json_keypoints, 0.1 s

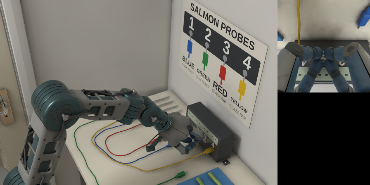R 717 -134 947, 68 -5 -73, 57 66 48, 11, tips 0 -16 157, 14 0 156, 0 14 156, -14 0 156. Camera 69 -826 1826, 43 68 -59, 85 -53 0
{"arm": {"points": [634.9, -127.6, 1034.9, 708.0, -144.3, 940.0, 725.6, -123.9, 954.9], "thumb": [0.0, -15.5, 156.5], "index": [14.3, 0.0, 156.0], "middle": [0.0, 14.3, 156.0], "ring": [-14.0, 0.0, 156.0]}}

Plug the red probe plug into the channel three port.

{"arm": {"points": [634.7, -127.4, 1034.9, 700.1, -153.3, 933.5, 733.3, -114.8, 961.6], "thumb": [0.0, -28.4, 157.3], "index": [28.9, 0.0, 157.3], "middle": [0.0, 28.8, 157.8], "ring": [-28.7, 0.0, 157.3]}}
